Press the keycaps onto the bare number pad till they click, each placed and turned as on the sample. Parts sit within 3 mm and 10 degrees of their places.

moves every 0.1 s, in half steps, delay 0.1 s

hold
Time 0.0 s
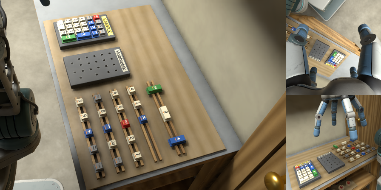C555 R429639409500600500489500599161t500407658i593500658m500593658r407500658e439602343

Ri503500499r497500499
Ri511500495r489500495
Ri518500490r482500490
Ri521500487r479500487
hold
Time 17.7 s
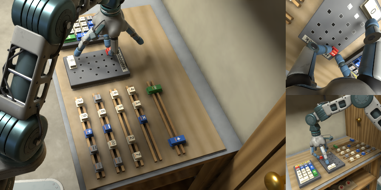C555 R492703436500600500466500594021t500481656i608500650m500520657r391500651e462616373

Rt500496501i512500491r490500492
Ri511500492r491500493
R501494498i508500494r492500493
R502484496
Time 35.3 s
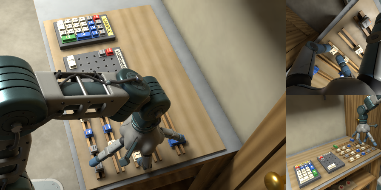C555 R517706343500600500466500594024t500479658i624500638m500521658r376500638e461605315

R500506500t500504499m500495498r500500501
R501502498t500503500m500497500r499500500
R500488500t500503498m500495497r501500502
R499476502t500504498i496500503m500493497r506500505
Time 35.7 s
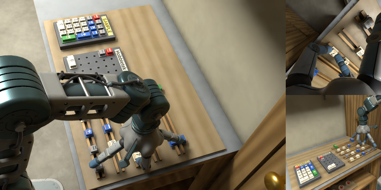C555 R517707343500600500466500594016t500483658i624500638m500517658r376500638e461605315

R492462518t500505498i494500505m500492497
R484458541t500504498i493500506m500493497r507500506
R473464571i493500505r507500505
R463478593i493500505r507500505
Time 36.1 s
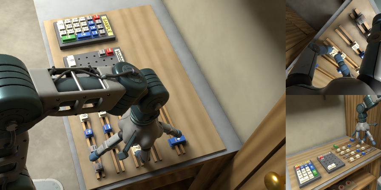C555 R515701347500600500466500594014t500483657i619500643m500516658r382500643e458604315

R458490604i494500505
R457496606i493500504r506500504
R458500604
R458500604i499500501
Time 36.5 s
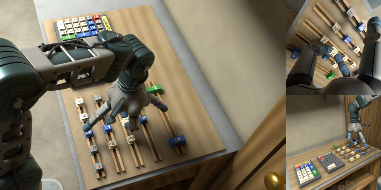C555 R507697367501600500466500594014t500483657i611500649m500516658r389500648e457603324

R458500604i499500501r502500501
R458500604
R458500604i500500499
R458500604i500500499
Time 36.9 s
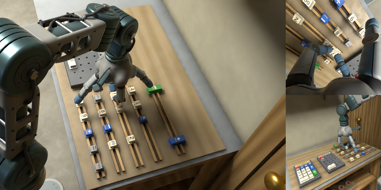C555 R497697389500600500466500594014t500483657i608500651m500516658r393500651e457604336

R458500604i499500500
R458500604
R459500602
R460500600
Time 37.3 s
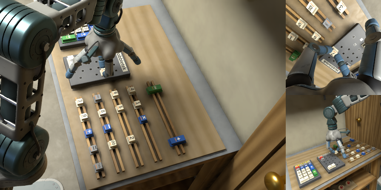C555 R488697411500600499466501594014t500483657i607500650m500516658r393500651e457607351

R464504587
R473510567
R486516537
R493520515
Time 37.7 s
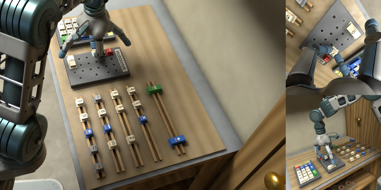C555 R480698429500600499466501594014t500483657i607500650m500516658r393500651e456610366

R499514502
hold
hold
R498504499
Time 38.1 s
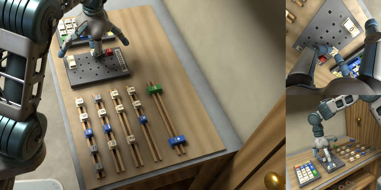C555 R479701431500600500466500594014t500483657i607500650m500516658r393500651e456611368

R498508499
R500510500
R500508500
R500506500
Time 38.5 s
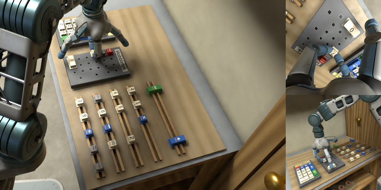C555 R479703431500600500466500594014t500483657i607500650m500516658r393500651e456611368

hold
hold
hold
Rt500502499m500496498
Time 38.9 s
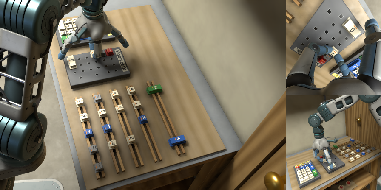C555 R479703431500600500466500594014t500483657i607500650m500516658r393500651e456611368

Rt500500499m500500501
Rt500498500m500502500
Rt500496500m500504500
Rt500493500i505500497m500508499r495500497
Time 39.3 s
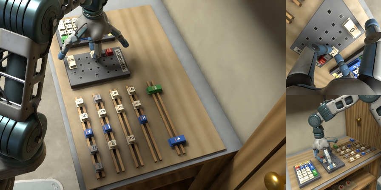C555 R479703431500600500466500594017t500482657i607500650m500518658r393500651e456611368

Ri510500494r489500493
Ri511500493m500504500r488500491
Ri511500492r489500492
R501494498i507500494r493500494
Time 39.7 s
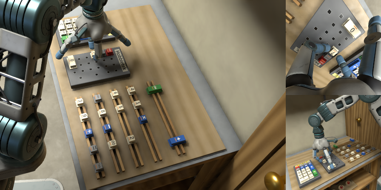C555 R479703431500600500466500594030t500476657i616500645m500525657r384500645e456611368

R502484496t500500501i505500495
R505484485i503500497
R512492468i502500498r498500498
R511504465
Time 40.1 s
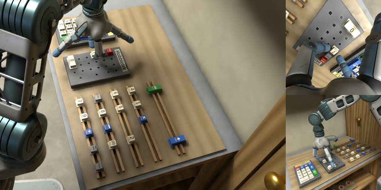C555 R480701430500600500466500594031t500475658i623500639m500525658r377500639e456611366

R506514481r499500499
R502520495
R501524498
R502526496
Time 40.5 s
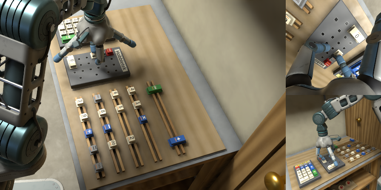C555 R481702426500600501466499594029t500475658i624500639m500523656r376500638e456610363

R502524495m500503502
R503512493m500505503
R501490492m500506504
R508480488m500505504
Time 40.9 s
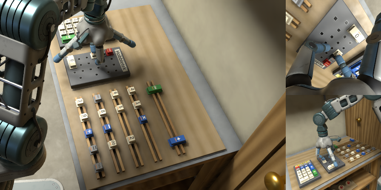C555 R481703426500600502466498594028t500475658i624500638m500522655r376500638e457610363

R518484484m500502502
R536492468m500499500
R554498452m500498499
R564498441
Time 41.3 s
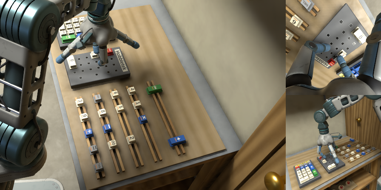C555 R485700422500600500466500594033t500475658i624500638m500527659r376500638e457609360

R565498437
R566500440
R566500440
R560506444
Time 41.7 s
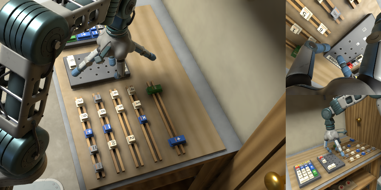C555 R499700410500600500466500594031t500475658i624500638m500525658r376500638e462609353

R550514452
R537518466
R522516479
R511512490
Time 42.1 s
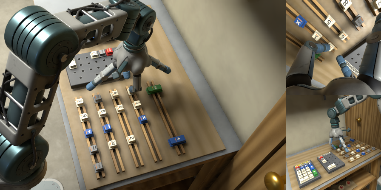C555 R510702400500600500466500594031t500475658i624500638m500525658r376500638e467610349

hold
hold
hold
R500510500t500506500m500494500e506506496
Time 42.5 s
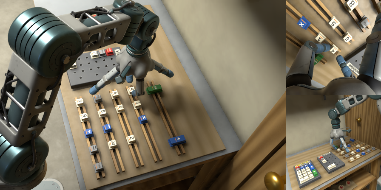C555 R512704399500600500466500594031t500475658i624500638m500525658r376500638e468610349

R501520498
R502520496t500506500m500494500
R498514499t500505500m500494500
Rt500504498i499500500m500494497r502500502
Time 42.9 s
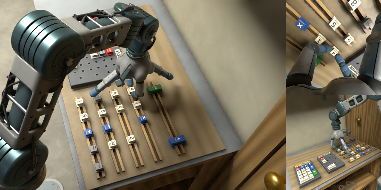C555 R512707398500600500466500594020t500481658i624500638m500520658r376500638e469611349

R500500500t500502499i500500499m500498499r500500499
R500488500m500498499r500500499
R497476503t500503499i501500500m500496499r500500499
R484462512t500505498i498500502m500493497r503500503
